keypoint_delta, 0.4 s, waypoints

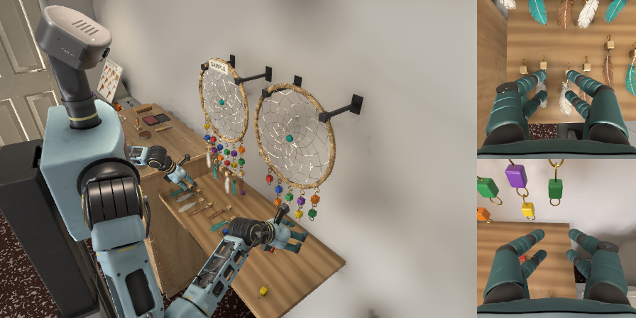R 165 667 616, 68 56 47, 60 -5 -80, 34, tips 19 -25 131, 19 25 131, -19 24 131, -19 -24 131. L -217 776 1007, 43 84 32, 57 2 -82, 29, tips 19 23 131, 19 -23 131, -19 -22 131, -19 22 131. Base. Camera 874, 0 54 84, 100 1 0

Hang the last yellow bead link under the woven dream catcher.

R491525495411596413426582415t500500500i500501500m500501500r500500500 L501500500502501497497500504t500500501i500500500m500500500r500500500 B500500500
